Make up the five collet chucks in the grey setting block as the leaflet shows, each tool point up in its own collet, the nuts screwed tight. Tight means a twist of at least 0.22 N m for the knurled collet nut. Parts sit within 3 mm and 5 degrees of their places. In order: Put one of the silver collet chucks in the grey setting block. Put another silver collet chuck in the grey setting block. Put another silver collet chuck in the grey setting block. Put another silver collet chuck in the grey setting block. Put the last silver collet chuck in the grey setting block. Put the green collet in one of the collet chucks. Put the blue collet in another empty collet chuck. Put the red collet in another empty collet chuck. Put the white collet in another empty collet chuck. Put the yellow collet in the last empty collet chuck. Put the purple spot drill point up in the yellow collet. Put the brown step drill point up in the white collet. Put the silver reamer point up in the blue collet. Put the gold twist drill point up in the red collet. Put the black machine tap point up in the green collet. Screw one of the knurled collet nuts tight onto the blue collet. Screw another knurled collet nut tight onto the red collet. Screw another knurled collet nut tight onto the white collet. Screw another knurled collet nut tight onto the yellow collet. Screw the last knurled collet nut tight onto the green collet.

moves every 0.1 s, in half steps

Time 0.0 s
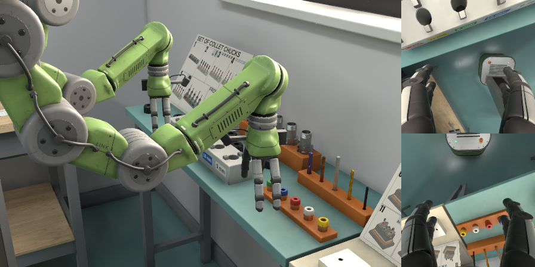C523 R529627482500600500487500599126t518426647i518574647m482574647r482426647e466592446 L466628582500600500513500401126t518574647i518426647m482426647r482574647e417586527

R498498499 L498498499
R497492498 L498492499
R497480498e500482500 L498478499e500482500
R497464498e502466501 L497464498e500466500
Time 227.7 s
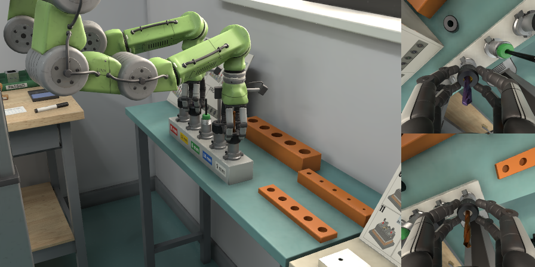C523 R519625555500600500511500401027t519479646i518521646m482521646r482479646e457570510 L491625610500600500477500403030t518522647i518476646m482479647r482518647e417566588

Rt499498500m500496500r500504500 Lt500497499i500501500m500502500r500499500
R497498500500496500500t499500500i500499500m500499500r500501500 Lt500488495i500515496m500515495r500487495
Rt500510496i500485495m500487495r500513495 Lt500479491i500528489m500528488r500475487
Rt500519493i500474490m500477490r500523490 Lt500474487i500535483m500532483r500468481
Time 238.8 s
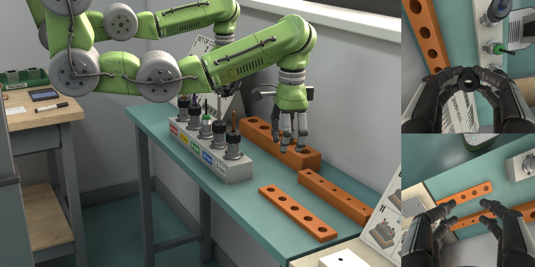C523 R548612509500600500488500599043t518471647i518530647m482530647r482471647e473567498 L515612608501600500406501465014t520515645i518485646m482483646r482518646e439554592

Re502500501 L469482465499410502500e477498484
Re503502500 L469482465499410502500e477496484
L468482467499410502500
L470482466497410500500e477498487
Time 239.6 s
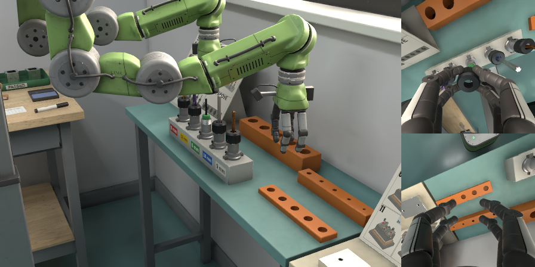C523 R548612509500600501488500599043t518471647i518530647m482530647r482471647e473568498 L503605595501600500502500400014t520515645i518485646m482483646r482518646e427556585

L479502478499418502500e488508493
L487508487500432500500e491500495
L494510495500452500500
L496510499499474502500
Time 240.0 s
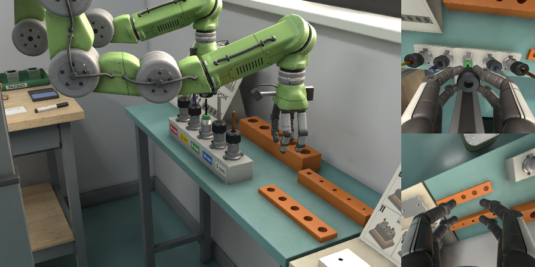C523 R548612509500600500488500599043t518471647i518530647m482530647r482471647e473567498 L501607592500600500552500414014t520515645i518485646m482483646r482518646e424557583

hold
hold
hold
L496498499
hold
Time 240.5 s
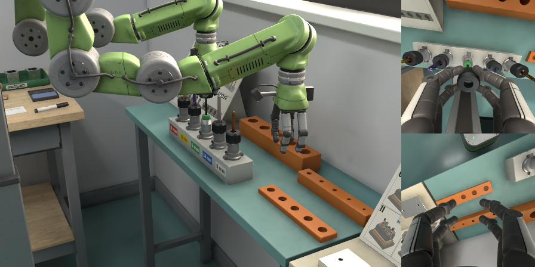C523 R548612509500600500488500599043t518471647i518530647m482530647r482471647e473568498 L501607592500600500553500415014t520515645i518485646m482483646r482518646e425557584

L497504500
L497516500
L496526502500498497500
L496532502
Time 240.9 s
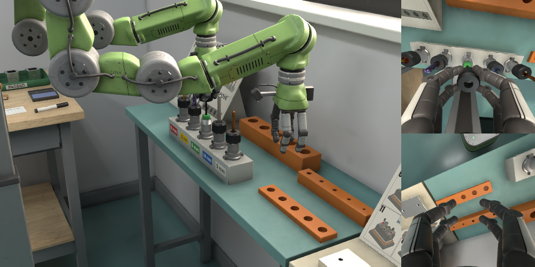C523 R548612509500600500488500599043t518471647i518530647m482530647r482471647e473568498 L500610592500600500554500416014t520515645i518485646m482483646r482518646e424559584

L497532500
L497534500
L497540500
L496548502
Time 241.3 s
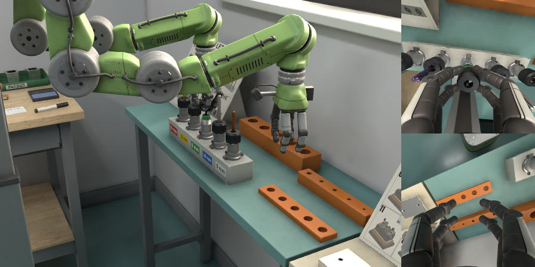C523 R548612509500600500488500599043t518471647i518530647m482530647r482471647e473568498 L501618592501600500554500416014t520515645i518485646m482483646r482518646e423563583

L497542500
L497530500
L497518500
L497514500
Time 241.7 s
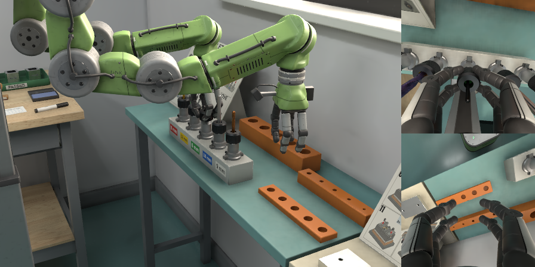C523 R548612509500600500488500599043t518471647i518530647m482530647r482471647e473568498 L500626592501600500554500416014t520515645i518485646m482483646r482518646e423566583

L498510499
hold
hold
hold
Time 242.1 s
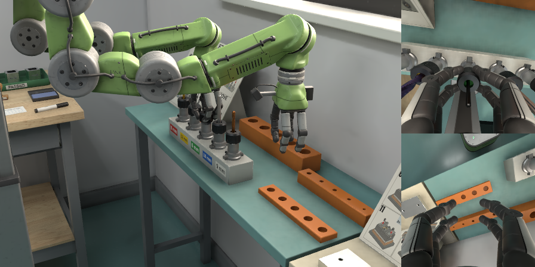C523 R548612509500600500488500599043t518471647i518530647m482530647r482471647e473568498 L501627592501600500554500416014t520515645i518485646m482483645r482518645e423566584

L497502498500546500500
L497502498500592500500
L497502498500610500500
L497502498501612498500
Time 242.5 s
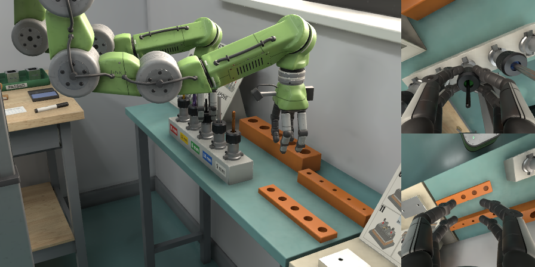C523 R548612509500600500488500599043t518471647i518530647m482530647r482471647e473568498 L501627592500600500494500400014t520515645i518485646m482483645r482518645e424568584

L497502498501614498500
L497502498500612500500
L497502498500612500500
L495502496500612500500
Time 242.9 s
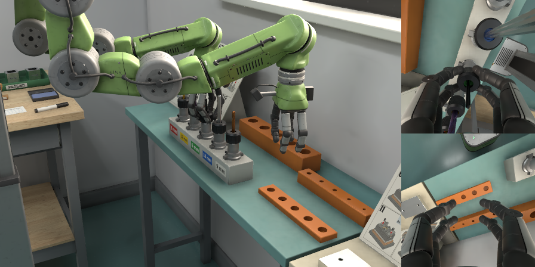C523 R548612509500600500488500599043t518471647i518530647m482530647r482471647e473568498 L501627592501600500423501436014t520515645i518485646m482483645r482518645e424571583

L495502496500612500500
L495502496500614500500
L494502498500614500500
L494502498500612500500
